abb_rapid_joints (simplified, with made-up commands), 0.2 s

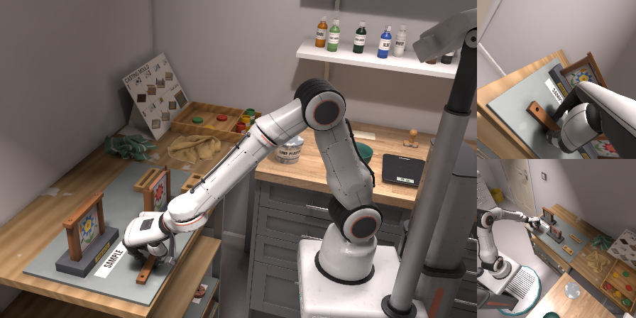R joints -15 18 120 -84 37 69, 625 24 37, -3 -36 -93, 99 -14 3, 11, tips 20 40 177, 23 82 178, 9 63 94, -14 58 83, -30 58 75. Torso joints 501. Base. Camera 350 1090 981, 3 -87 -48, -100 -6 6
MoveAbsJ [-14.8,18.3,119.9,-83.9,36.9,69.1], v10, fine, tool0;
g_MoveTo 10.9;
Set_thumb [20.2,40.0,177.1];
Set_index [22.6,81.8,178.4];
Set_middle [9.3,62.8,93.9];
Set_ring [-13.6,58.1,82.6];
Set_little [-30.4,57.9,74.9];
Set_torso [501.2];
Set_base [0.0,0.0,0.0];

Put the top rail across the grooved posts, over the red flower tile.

MoveAbsJ [-14.3,15.0,119.3,-78.5,38.4,61.8], v150, fine, tool0;
g_MoveTo 0.1;
Set_thumb [22.2,52.0,174.2];
Set_index [23.6,72.8,175.4];
Set_middle [9.3,62.8,89.9];
Set_ring [-14.6,59.1,79.5];
Set_little [-30.3,58.7,72.9];
